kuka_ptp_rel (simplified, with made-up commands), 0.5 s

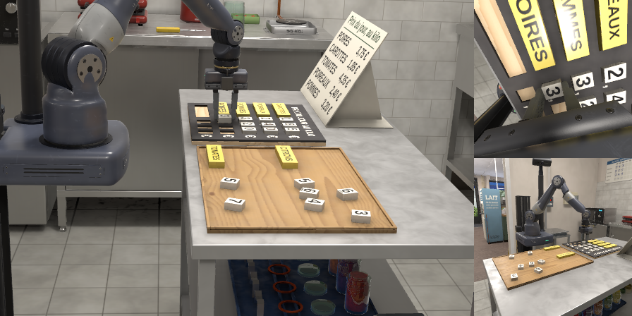R joints -41 46 85 0 48 -50, 420 310 38, 0 1 -100, 100 1 0, 35. Torso joints 534. Base. Camera 267 -1739 594, 9 95 -31, 100 -8 4

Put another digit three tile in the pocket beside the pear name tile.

PTP_REL {A1 0.01, A2 0.51, A3 0.01, A4 0.00, A5 -0.52, A6 -0.01}
GRIP(25.9)
